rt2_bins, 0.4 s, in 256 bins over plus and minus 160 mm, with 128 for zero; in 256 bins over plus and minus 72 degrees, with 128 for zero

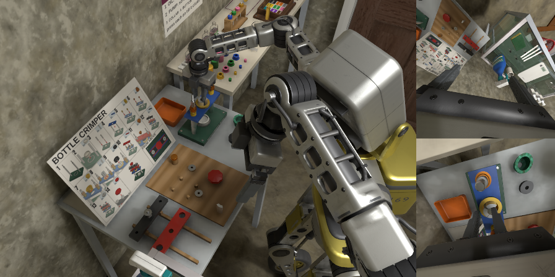R 395 -495 938, 0 0 -100, -85 52 0, 26. L 316 119 1349, 29 -1 -96, 0 100 -1, 110. Base. Camera 386 533 1953, -1 -63 -78, -100 3 0

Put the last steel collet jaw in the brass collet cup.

0 116 154 143 128 128 117 194 128 128 128 128 128 128 0 128 128 128
